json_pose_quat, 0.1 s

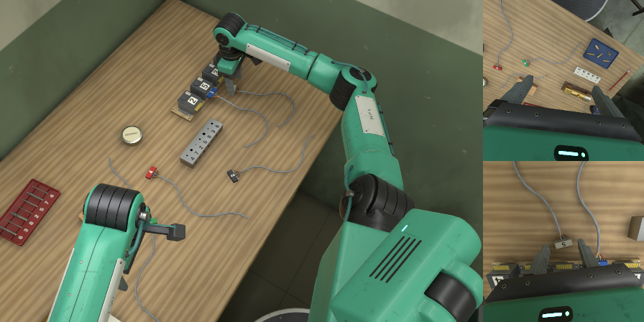R 480 -725 50, -12 2 -99, 13 99 0, 52. L 499 -48 315, 0 0 -100, 0 100 0, 110. Base. Camera 276 192 1184, 8 -50 -86, -96 -26 6
{"right": {"position": [0.480, -0.725, 0.050], "rotation": [0.059, -0.065, -0.996, -0.004], "gripper": 0.052}, "left": {"position": [0.499, -0.048, 0.315], "rotation": [0.000, 0.000, -1.000, -0.001], "gripper": 0.110}, "base": [0.000, 0.000, 0.000]}

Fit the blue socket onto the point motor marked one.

{"right": {"position": [0.491, -0.714, 0.074], "rotation": [0.048, -0.080, -0.996, -0.005]}, "base": [0.000, 0.000, -0.001]}
